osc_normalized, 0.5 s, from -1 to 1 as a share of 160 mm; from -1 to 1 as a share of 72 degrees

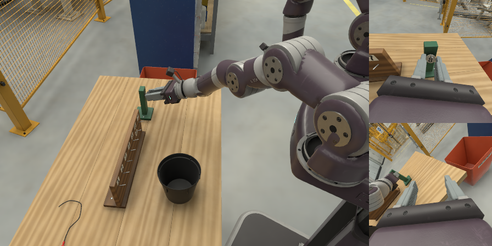R 451 -259 149, 91 8 -41, -10 -91 -40, 69. L 678 -7 113, 88 26 -39, 24 -97 -9, 24. Camera 138 608 782, 37 -59 -71, -85 -53 0

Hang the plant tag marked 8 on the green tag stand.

[0.000, 0.000, 0.000, 0.000, 0.000, 0.000, -0.47, 0.004, -0.001, -0.002, 0.000, 0.000, 0.000, 0.19]
